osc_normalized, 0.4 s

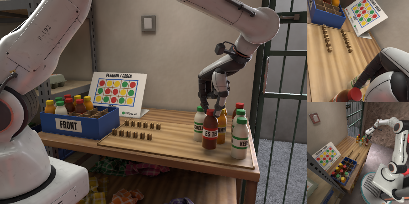R 530 -336 166, 0 0 -100, 59 81 0, 12, tips 21 42 177, 22 88 178, 9 62 98, -14 57 87, -30 57 78. Camera -200 -496 379, 86 45 -25, 46 -89 0

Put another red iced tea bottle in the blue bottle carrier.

[-0.071, 0.552, 0.152, -0.006, 0.010, -0.002, 1.00, 0.000, 0.000, 0.000, 0.000, 0.000, 0.000, 0.001, 0.002, -0.038, 0.002, 0.007, -0.031, -0.007, 0.011, -0.029]
